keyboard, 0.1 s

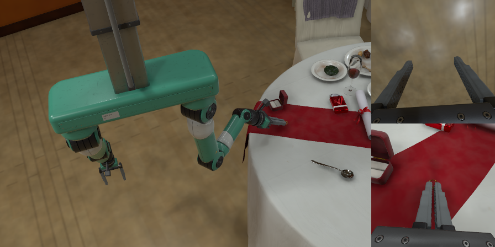R 264 1415 1374, 76 57 31, 38 0 -92, 4. L -554 1668 1318, 0 100 0, -97 0 -23, 80. Base. Camera 2195, -9 70 71, 99 12 0

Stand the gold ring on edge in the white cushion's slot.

R> r1
